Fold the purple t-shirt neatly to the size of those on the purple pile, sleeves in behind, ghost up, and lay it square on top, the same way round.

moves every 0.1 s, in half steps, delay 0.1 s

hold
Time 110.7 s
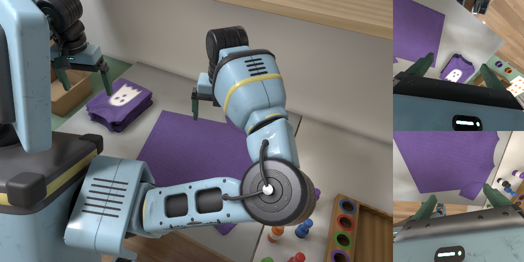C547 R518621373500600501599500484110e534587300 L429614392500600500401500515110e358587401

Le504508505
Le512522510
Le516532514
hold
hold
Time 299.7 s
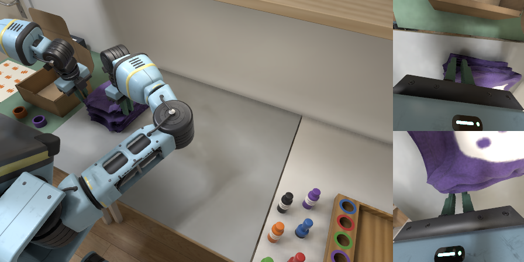C547 R443663424500600500552500585016e489617363 L398665441503599517555484582012e321595439

hold
hold
R502500499
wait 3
R504498498 L498500501
R507496496 L495498503
R511492495 L492494506e492494497
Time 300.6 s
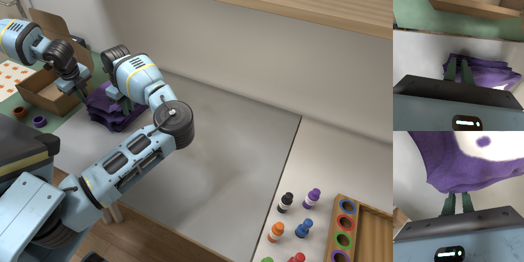C547 R444663423500600500552500585016e490617363 L398665441503599517555484582012e321595439

R512490492 L492490506e491490495
R513486491 L491484504
R515480490 L489476505
R514472493 L492466506
R513464494500500500511 L494460505500500500511
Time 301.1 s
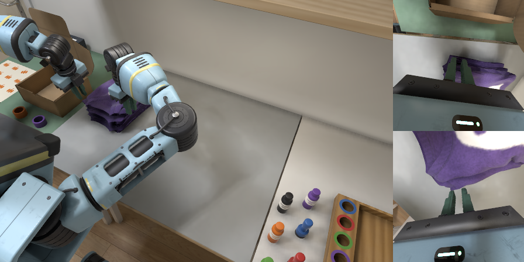C547 R447660421500600500552500585016e492616360 L395662442503599517555484582012e318593438

R508462498502500499500e499476494 L496460502
R504466500502500499519e497474495 L500464500500500500521
R501466502504500498500e496480497 L504462498
R498464505503500496522e492480502 L506458499499498503524
R495462509503500496500 L510458497
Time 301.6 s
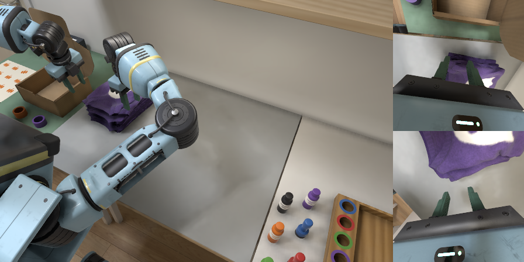C547 R449650421500600502552498585044e492610358 L395651443503599517555484582040e316589436

R493462512504500498525 L514460497501498502527
R488466517505500497500 L519464497501498502500
R487472520505500497522 L524472495500498500523
R486480520504500498500 L527478496500498500500
R483484520504500498514 L528482498501498502515
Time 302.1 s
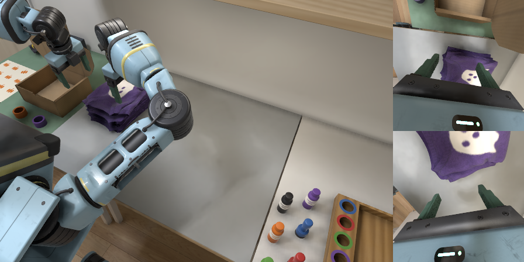C547 R447641424503600505552494585096e488606361 L399641442501599517554485583095e321585433

R483490520 L527488496
R486494516504500498500 L522494496
R491498509 L513498498
L504500500
hold
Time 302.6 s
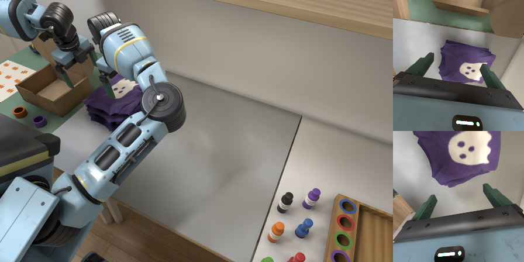C547 R443639429505600508552491585110e484604364 L405638441500599517553486583110e328584432

hold
R508502494498500501492 L491502504498500501494
R516506488498498501481 L484506508497498499485
R522512485498498501500 L478512511497498499500
R523516484496498502485 L478516513496500502489
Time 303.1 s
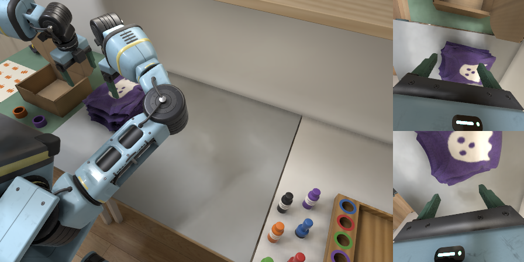C547 R445639427504600507551492585091e485605363 L403639442500599516553486584095e326584432

R522524482496496502500 L478522513496500502500
R521532483496496502484 L478530513496500500488
R517538485496496502500e519514484 L480538510
R514544487496496502485 L482544509496500502489
R510552488496496502500 L488552508496500502500
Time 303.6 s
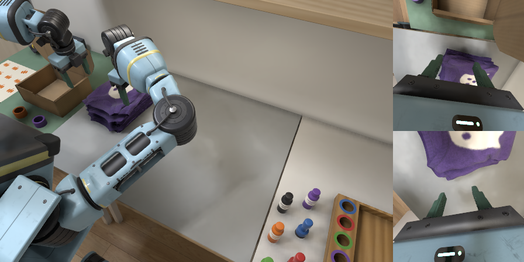C547 R451647423502600504549495587055e491609359 L397647445500599513553489584065e321588435

R505558491495496503488 L493556508496500500491e495522512
R502556495496496502500 L497558504e498520510
R498554496496496502492 L499556503497500499494e503522510
R495548498 L501552502
R494542501498498501500 L503544501498500501500
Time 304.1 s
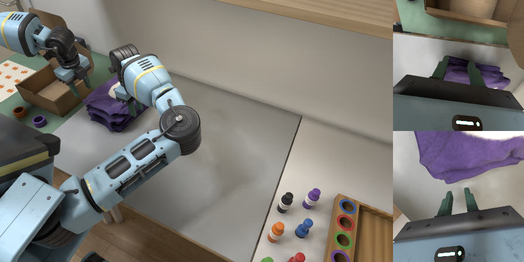C547 R451662421500600501546499589028e494616358 L396662447500600509553492585045e320594438

R492524502 L505524497
R489508505 L509508496
R487498506 L508498494
R488496508 L506498495
R488494508500502500500 L507498496
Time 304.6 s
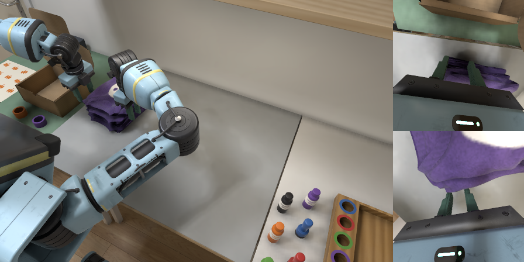C547 R449666422500600500545500589028e493619360 L398666446499600509553493585045e322597439

R488492508500504500500 L509498496
R487492506500504500500 L508498494
R487494506500504500500 L508498494
R488496508500504500500 L507496496
R488496508500504500500 L507496496
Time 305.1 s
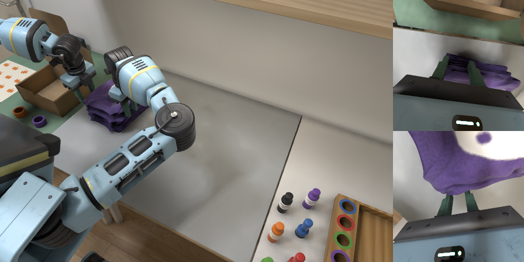C547 R445665424500600500548500588028e491618362 L400666444499600509553493585045e324597439

R490496507500506500500 L505498497
R492496506e494490505 L504498498
R491494504500504500500 L504496498
R493492504500504500500 L505496497
R495492503 L504496498
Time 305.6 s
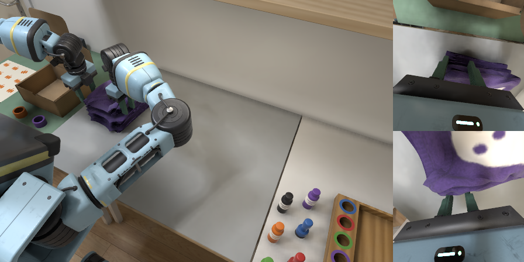C547 R443663426500600500551500586028e488617364 L401665444499600509553493585045e325596439

R496492502 L504494498
R498492501 L502492499
R500494500 L499492498
R500496500
hold
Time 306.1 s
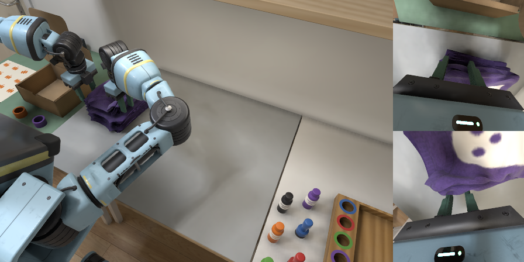C547 R442661426500600500552500585028e488616365 L401663443499600509553493585045e326596438

hold
hold
R504500498 L499500503
R509498496 L495498504
R513496494 L491496504
R513492491 L489492505
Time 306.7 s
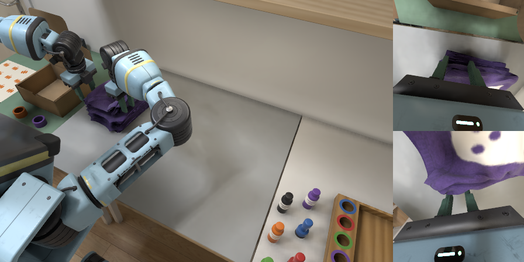C547 R444661425500600500552500585028e488616364 L401663444499600509553493585045e325596438

R517488489 L487486509
R519482489 L487480509
R519472489 L487472506
R515466490500500500508 L491464504500500500507
R510466493502502499500 L494464501
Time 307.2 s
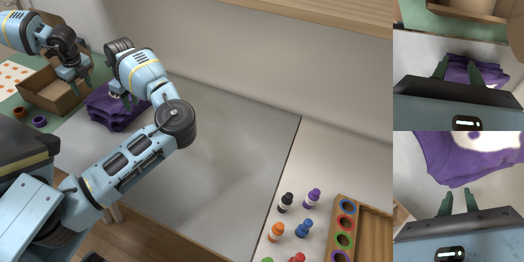C547 R448656423500600500552500586028e491614361 L397658446499600509553493585045e322594438

R504470494502502499517 L496468497501500497513
R496468493504500498500 L496468493
R491466491505500497514e498472492 L495464489502500499511
R488464484505500496500e498474492 L496462482502500499500
R483464479505500496516e498476492 L496462478504500498512
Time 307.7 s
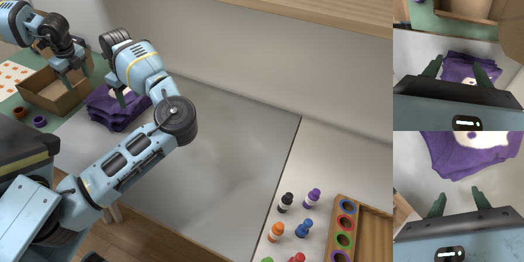C547 R448647420502600503553496585061e491609358 L396648444501600510553491585072e319590436

R479468475505500497500 L493466472
R473468473505500497515 L493468468501500497511
R469474468505500497500 L494472465501500497500
R464476467505500497512 L493476463503500496509
R464484467504500498500 L494482461
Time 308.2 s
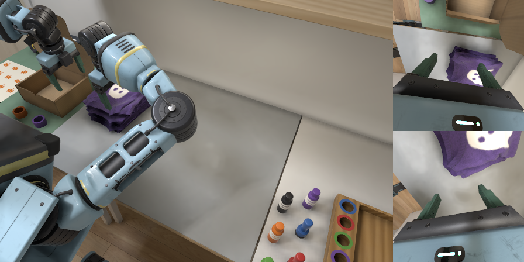C547 R441639413505599509552490585097e491604356 L394639436503599512552488584102e316585433

R464488467504500498508 L496486460502500499506
R465492470504500498500 L496492464502500499500
R470494475504500498500e493484499 L497494470
R481498485e493486499 L498496483
hold
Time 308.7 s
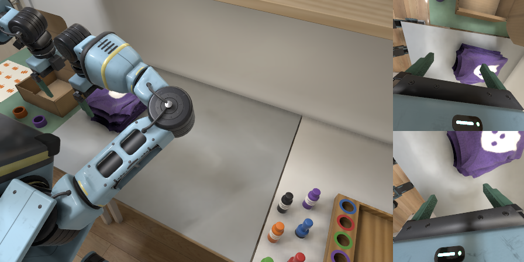C547 R432636405507599513552486584110e489600356 L393637427504599514552486584110e315581431

hold
R503500501
hold
hold
R495498489498500501500 L490500489497500499500
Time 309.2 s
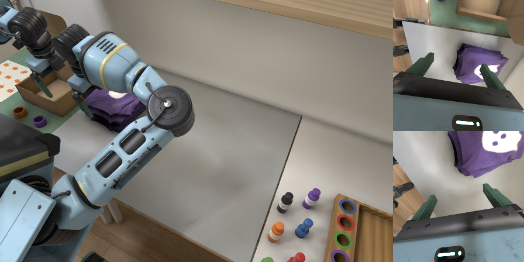C547 R432636405507599512552486584110e489599356 L393636426504599514552486584110e315581431

R490496476496500502500 L483498479
R485494465496500502500 L475494472496500500500
R482494460496500502500 L473494467494500501500
R483494457495500503500 L472496465494500501500e479514508
R484494459495500503500 L472496465494500501500e482522513
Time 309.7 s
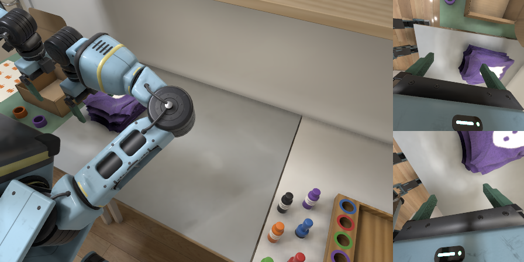C547 R428635397506599509552489585110e490598355 L388635420504599510552489585110e311581430

R485496465495500503500 L474496470494500501500e484514508
R489496472 L480496477494500501500e486506503
R494498483 L488498488
R499500494498500501500 L496500495
R500500500
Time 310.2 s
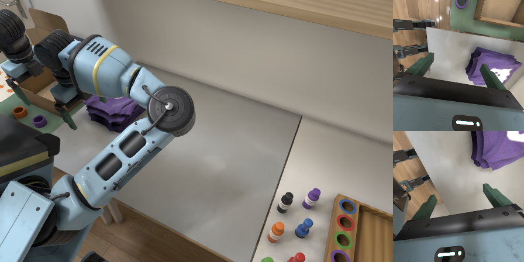C547 R425634390504600507552492585110e490597353 L382635414504600506552493585110e306584432

hold
hold
hold
hold
hold
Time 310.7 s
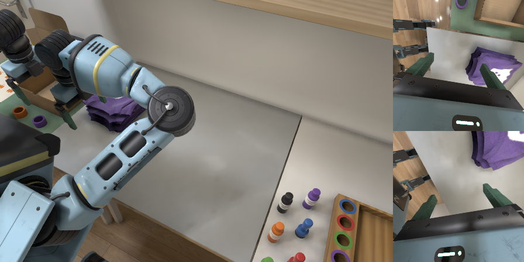C547 R425634390504600506552493585110e490597353 L382635414504600506552493585110e306584432

hold
hold
hold
hold
hold
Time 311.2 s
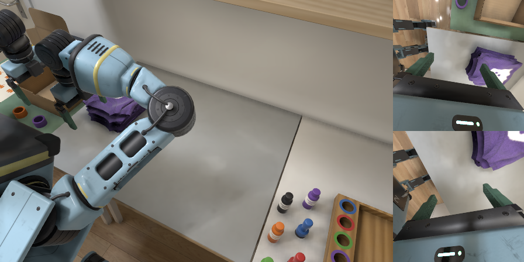C547 R425634390504600506552493585110e490597353 L383635414504600506552493585110e307584432

done
